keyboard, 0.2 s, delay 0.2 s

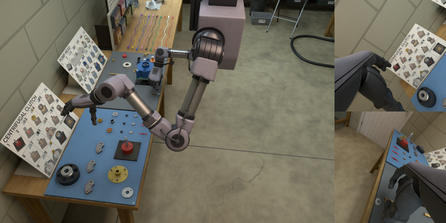R -60 1162 1392, -1 100 -1, -33 -1 -95, 15, tips 15 24 109, 22 64 110, 5 43 75, -11 40 66, -27 38 59. L -349 825 807, -29 94 -16, 91 21 -37, 96, tips 15 12 123, 26 -105 124, 5 -106 125, -16 -106 122, -40 -102 103. Base. Camera 1213, 0 70 71, 100 0 0

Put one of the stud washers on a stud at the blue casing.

R> f1 x5 index 0 -2 -1
